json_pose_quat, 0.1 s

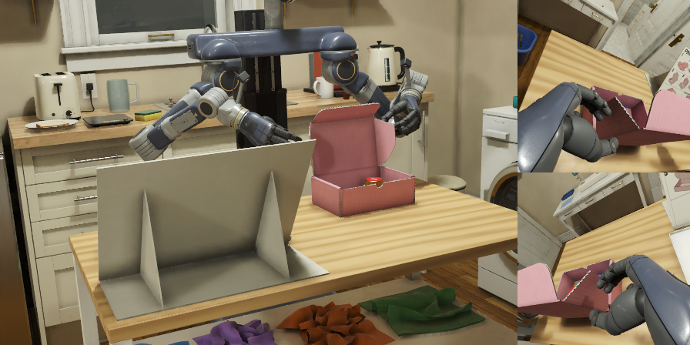R 443 -147 185, 3 90 -43, 97 -14 -21, 33, tips 15 23 124, 23 71 125, 7 71 126, -10 40 66, -21 39 59. L 444 158 185, 4 -90 -43, -97 -14 22, 34, tips 16 -22 125, 24 -71 125, 7 -71 125, -10 -40 66, -21 -39 60. Base. Camera 1950 -869 494, -90 37 -23, 39 92 -5
{"right": {"position": [0.443, -0.147, 0.185], "rotation": [0.414, -0.675, -0.509, -0.338], "gripper": 0.033, "thumb": [0.015, 0.023, 0.124], "index": [0.023, 0.071, 0.125], "middle": [0.007, 0.071, 0.126], "ring": [-0.010, 0.040, 0.066], "little": [-0.021, 0.039, 0.059]}, "left": {"position": [0.444, 0.158, 0.185], "rotation": [0.413, 0.677, -0.507, 0.338], "gripper": 0.034, "thumb": [0.016, -0.022, 0.125], "index": [0.024, -0.071, 0.125], "middle": [0.007, -0.071, 0.125], "ring": [-0.010, -0.040, 0.066], "little": [-0.021, -0.039, 0.060]}, "base": [0.000, 0.000, 0.000]}

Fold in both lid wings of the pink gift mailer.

{"right": {"position": [0.443, -0.145, 0.184], "rotation": [0.418, -0.674, -0.507, -0.337], "thumb": [0.016, 0.022, 0.125]}, "left": {"position": [0.444, 0.157, 0.184], "rotation": [0.416, 0.677, -0.506, 0.336], "thumb": [0.015, -0.023, 0.125], "index": [0.024, -0.070, 0.125], "middle": [0.007, -0.071, 0.126], "ring": [-0.010, -0.041, 0.065]}}
